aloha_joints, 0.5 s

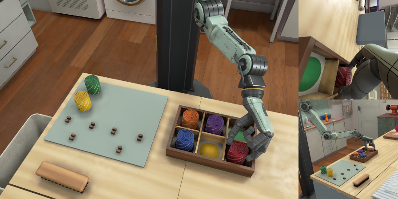R joints -7 24 76 -19 -48 -35, 799 5 66, 36 -59 -72, 85 53 -1, 36, tips 19 17 149, 19 91 150, 8 54 76, -14 52 68. Torso joints 747. Camera 1175 -313 801, -64 6 -76, 13 99 -3
[-0.117, 0.419, 1.319, -0.335, -0.837, -0.611, 0.31, 0.019, 0.017, 0.149, 0.019, 0.091, 0.150, 0.008, 0.054, 0.076, -0.014, 0.052, 0.068, 0.747]

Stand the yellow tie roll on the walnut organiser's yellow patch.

[-0.115, 0.421, 1.369, -0.319, -0.885, -0.636, 0.39, 0.019, 0.011, 0.149, 0.019, 0.101, 0.150, 0.008, 0.051, 0.087, -0.014, 0.048, 0.077, 0.747]
